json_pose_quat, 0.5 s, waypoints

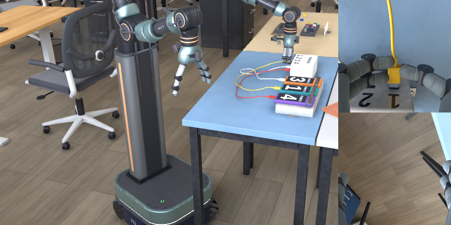R 545 -237 234, 0 0 -100, 0 100 0, 126, tips 0 -75 146, 12 74 147, -12 74 147. L 364 557 40, -1 -3 -100, -41 91 -2, 8, tips 0 15 129, 12 -8 130, -12 -14 130. Base. Camera 1597 -1166 839, -70 55 -45, 64 76 -7
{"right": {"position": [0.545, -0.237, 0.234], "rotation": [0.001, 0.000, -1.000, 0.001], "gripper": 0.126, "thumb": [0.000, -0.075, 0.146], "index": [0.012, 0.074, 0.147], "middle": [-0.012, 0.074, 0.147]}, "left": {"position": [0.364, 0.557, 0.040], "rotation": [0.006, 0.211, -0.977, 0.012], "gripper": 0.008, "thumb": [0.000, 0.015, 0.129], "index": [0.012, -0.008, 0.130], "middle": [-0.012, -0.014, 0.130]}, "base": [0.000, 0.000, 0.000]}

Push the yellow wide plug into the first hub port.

{"right": {"position": [0.544, -0.237, 0.234]}, "left": {"position": [0.377, 0.563, 0.042], "rotation": [0.005, 0.211, -0.977, 0.011], "gripper": 0.000, "thumb": [0.000, -0.002, 0.119], "index": [0.012, 0.005, 0.122], "middle": [-0.012, 0.000, 0.122]}}
